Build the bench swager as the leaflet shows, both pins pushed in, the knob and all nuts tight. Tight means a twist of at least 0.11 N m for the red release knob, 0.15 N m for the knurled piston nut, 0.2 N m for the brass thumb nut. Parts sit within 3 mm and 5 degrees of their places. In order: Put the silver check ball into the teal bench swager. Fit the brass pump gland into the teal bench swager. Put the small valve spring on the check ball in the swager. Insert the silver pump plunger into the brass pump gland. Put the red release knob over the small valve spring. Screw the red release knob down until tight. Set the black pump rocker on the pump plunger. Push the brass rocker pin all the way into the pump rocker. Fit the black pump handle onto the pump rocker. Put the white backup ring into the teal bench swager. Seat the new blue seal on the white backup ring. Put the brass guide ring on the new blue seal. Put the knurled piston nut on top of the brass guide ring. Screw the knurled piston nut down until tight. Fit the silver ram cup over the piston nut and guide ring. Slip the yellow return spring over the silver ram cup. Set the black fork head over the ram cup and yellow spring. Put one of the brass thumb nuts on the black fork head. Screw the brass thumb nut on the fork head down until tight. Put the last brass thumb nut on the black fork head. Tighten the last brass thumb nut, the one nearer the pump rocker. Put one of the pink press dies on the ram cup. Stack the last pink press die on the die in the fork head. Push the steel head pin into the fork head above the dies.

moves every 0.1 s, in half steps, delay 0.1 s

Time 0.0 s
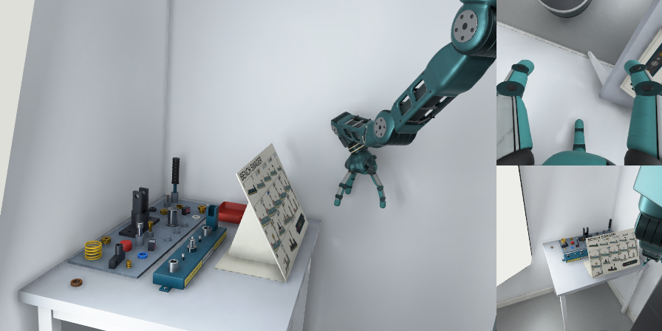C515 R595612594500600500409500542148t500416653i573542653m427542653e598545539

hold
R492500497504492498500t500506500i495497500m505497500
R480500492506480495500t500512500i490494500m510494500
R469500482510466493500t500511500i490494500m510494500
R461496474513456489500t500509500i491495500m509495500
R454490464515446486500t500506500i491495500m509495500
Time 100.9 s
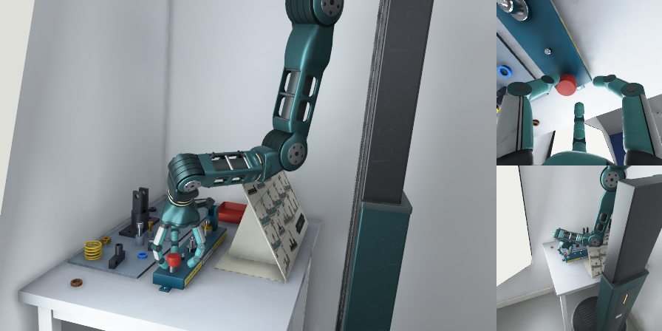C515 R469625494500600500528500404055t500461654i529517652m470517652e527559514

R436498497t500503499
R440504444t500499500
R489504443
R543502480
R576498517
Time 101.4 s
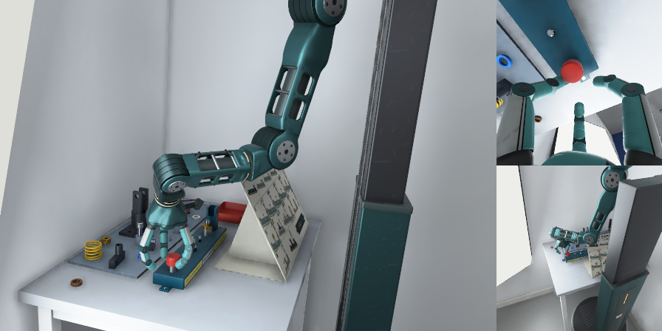C515 R461625489500600500526500403053t500464653i529517652m470517652e520557509

R590500534
R589506537t500509498
Rt500513498
R508498498t500503500
Rt500499500
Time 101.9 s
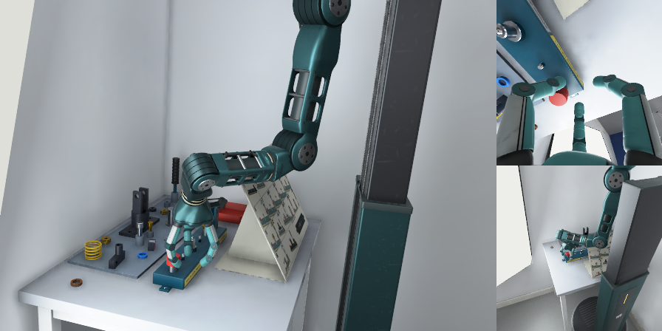C515 R474624494499600500526500404051t500467652i529517652m470517652e531560516

hold
Rt500499500
R503500503
R502500501
hold
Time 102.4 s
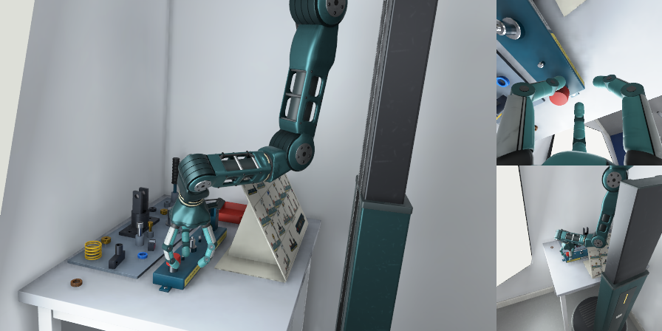C515 R473625494500600500526500403052t500466652i529517652m470517652e530560516

hold
hold
hold
R463498525
R431498539
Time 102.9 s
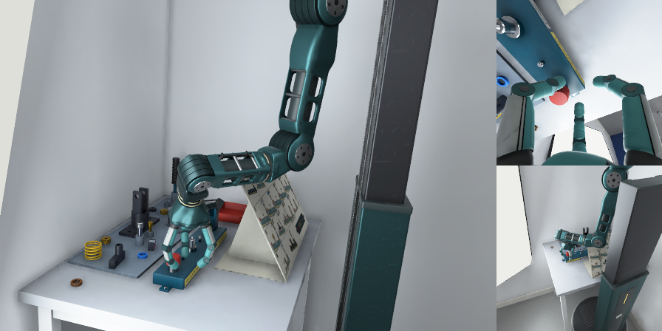C515 R472625494500600500526500403052t500466652i529517652m470517652e530560516

R428500500
R453502447
R500500447
R544500479
R571500512
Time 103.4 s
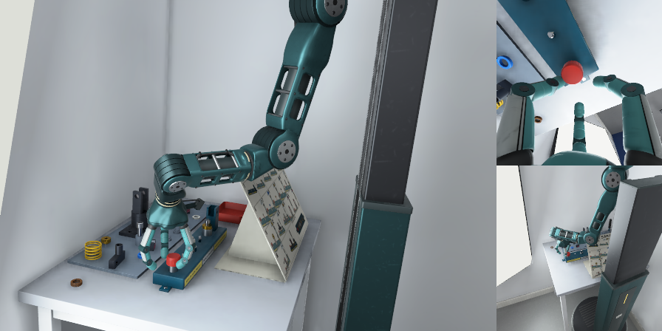C515 R461625490499600500526500403054t500463653i529517652m470517652e520557509

R578504535
R549506560t500510498
R488498552t500514498
R446496498t500504499
R448502444t500499500
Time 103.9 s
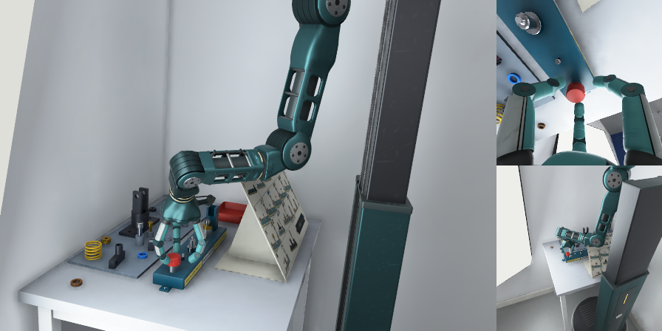C515 R465624499499600500526500404051t500468652i529517652m470517652e527559515

R487506444
R536502479
R571500514t500501500
R580500535
R549504559t500509498
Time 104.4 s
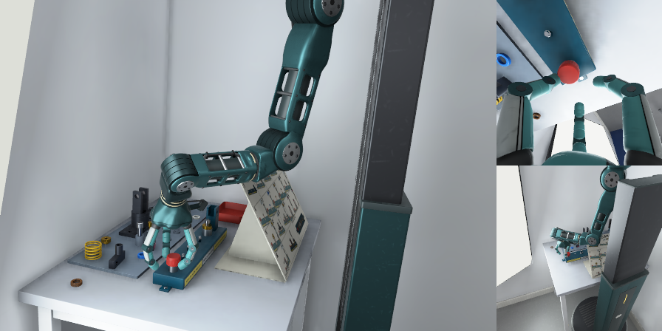C515 R463624490496600499528500404059t500456654i529517652m470517652e524558512

R478498548t500514498
R440498498t500503499
R444504445t500499500
R489504445
R541502480
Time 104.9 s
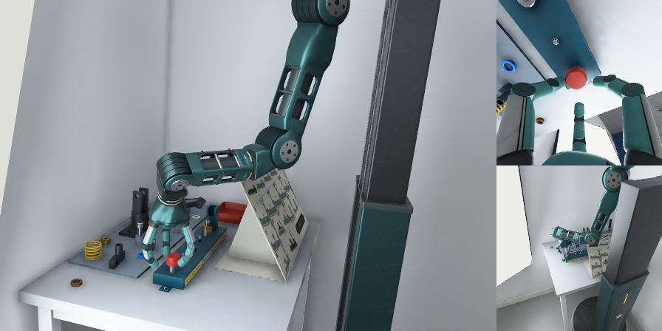C515 R460625491500600500526500403052t500466652i529517652m470517652e521558511

R571498514
R580500535
R549504560t500509499
R478498548t500514498
R440498498t500503499
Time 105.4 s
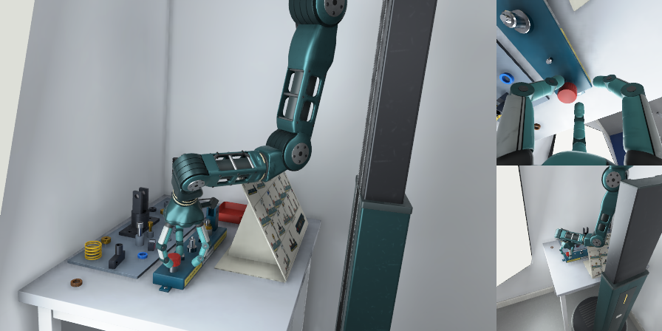C515 R468625497499600500527500404052t500465653i529517652m470517652e529559515

R446502445t500499500
R489502445
R541500480
R573496512
R580494527t500505499
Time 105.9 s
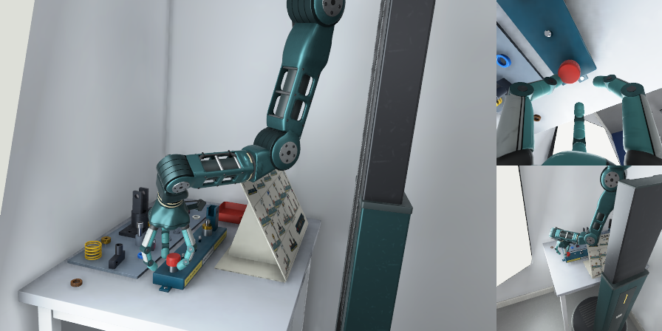C515 R462624489497600499527500404057t500459654i529517652m470517652e522558510

R540496540t500509498
R469492528t500516497
R444494515t500510498
R466502506
R486504501t500499500
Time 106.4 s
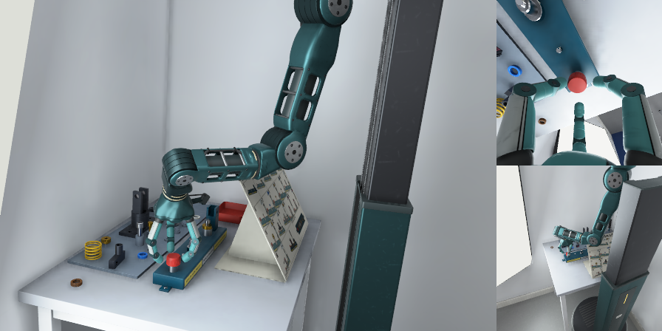C515 R463623496500600500526500403050t500470652i529517652m470517652e523558512

Rt500496501
hold
Rt500497501
R506498499
R503500497
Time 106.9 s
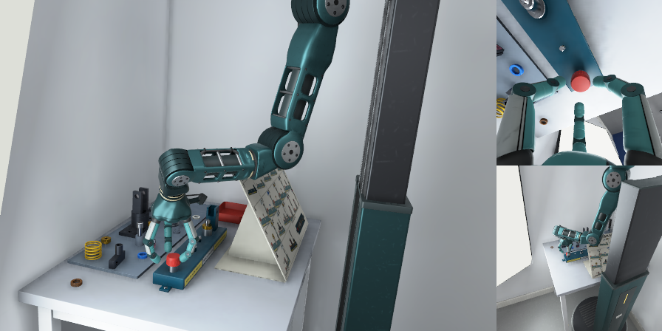C515 R462623496500600500526500403052t500466653i529517652m470517652e522558512

R503498497
R504498499
hold
hold
hold
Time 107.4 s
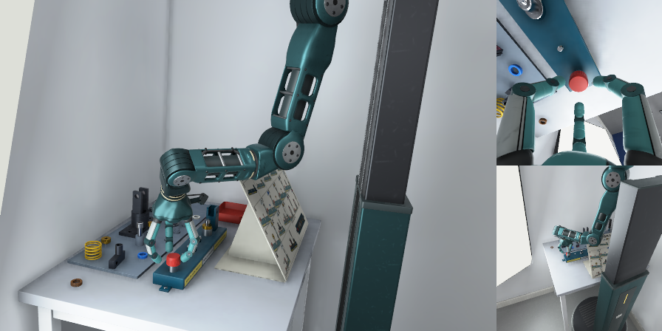C515 R462623496500600500526500403052t500466653i529517652m470517652e523558513

R500502502500490500500
R501504504500478500500
R503508505500464500500
R505508505498456500500
R508508506500454500500
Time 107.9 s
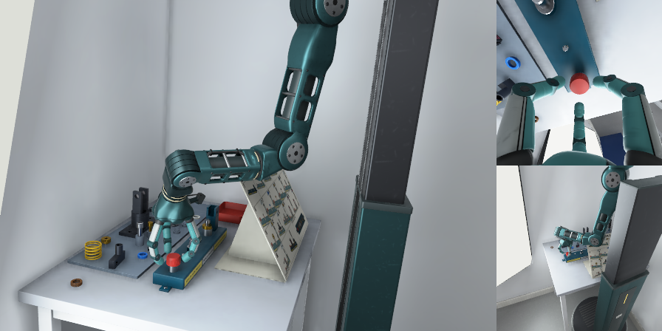C515 R463624496500600500543500410052t500466653i529517652m470517652e526559514

R506506507500456500500
R503506505500462500500
R501506504500472500500
R500504500500484500500
hold
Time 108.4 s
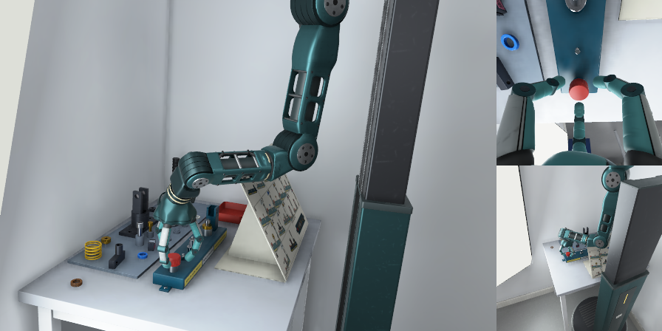C515 R464626498500600500570500428052t500466653i529517652m470517652e532560518

hold
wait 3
R496502501
R494502499
hold
hold
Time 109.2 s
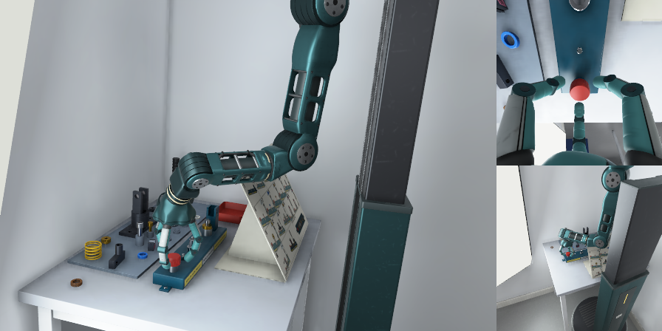C515 R463626497500600500571500429052t500466653i529517652m470517652e532560518

hold
Rt500505500i497498500m503498500
Rt500506500i496498500m504498500
Rt500506500i496498500m504498500
Rt500506500i496498500m504498500
Rt500506500i496498500m504498500
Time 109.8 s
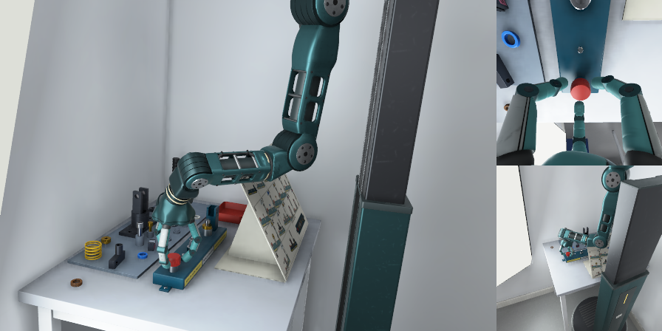C515 R463626497500600500571500429044t500471653i526515652m473516652e532560518

Rt500506500i496498500m504498500
Rt500506500i496498500m504498500
Rt500506500i499500500m504498500
Rt500500499m504498500
Rm504498500
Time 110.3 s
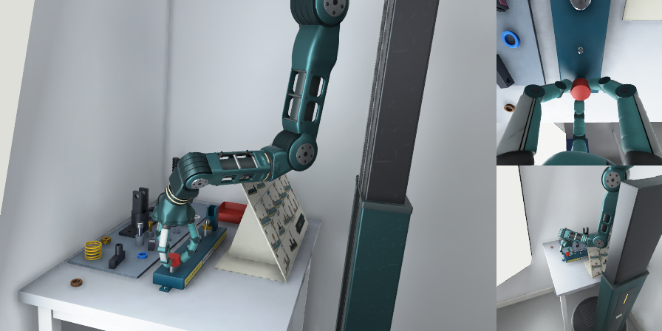C515 R463626497500600500571500429032t500478653i523513653m478512652e532560518

Rm504498500
Rt500507498i494497498m504498498
Rt500513496i487492495m510494495
Rt500514495i485491493m513492493
hold
Ri485491493m513492493
R502500500500506500500t500513495i485491493
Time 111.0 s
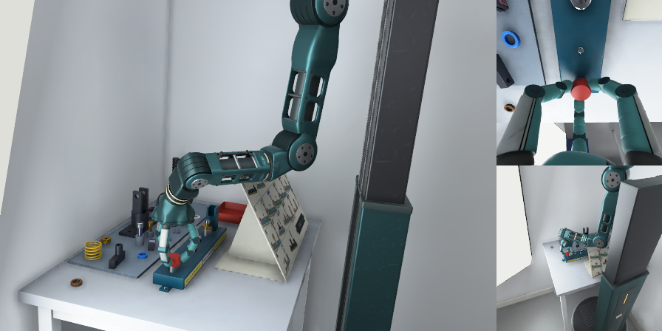C515 R463626497500600500571500429028t500479652i522513652m482511652e532560518

R502500501500520500500i485491493m514492493
R502500501500532500500t500514494i484490492m514491492
R504498501500540500500t500515493i482489491m516490491
R504498499500542500500t500517492i480488489m518489489
R504498499500542500500
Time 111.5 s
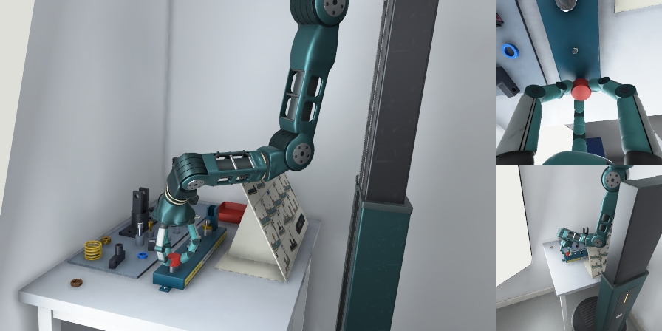C515 R463626498500600500556500417028t500480653i522512652m482511652e530560516

R504498499500542500500i481488490
R504498499500544500500
R506498499500540500500
R506498499
R506498499500510498500
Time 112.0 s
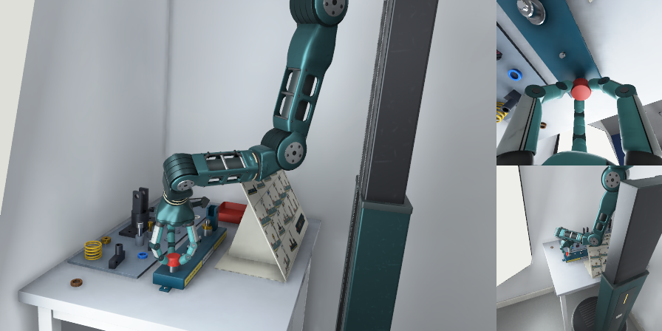C515 R463626498499600500525500403028t500480653i521512652m482511651e525559514

hold
hold
R502500500500500500500
hold
hold
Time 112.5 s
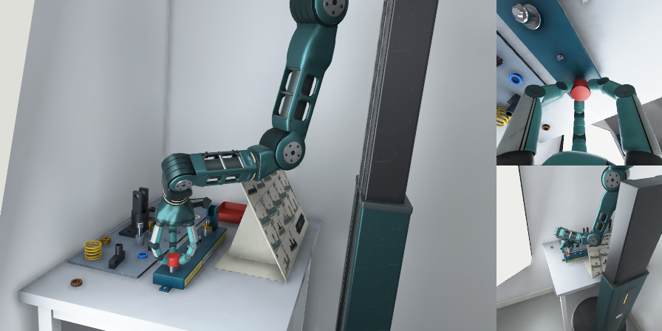C515 R464626498500600500522500402028t500480652i521512652m481511652e524559513

hold
Rt500513494i486492493m515491492
Rt500504498i495497498m505497498
Rt500499500i501500500m499500500
Rt500499500
Rt500499500i502501500m499501500
Rt500498500i502501500m499501500
R500500500t500496500i504502500m497502500
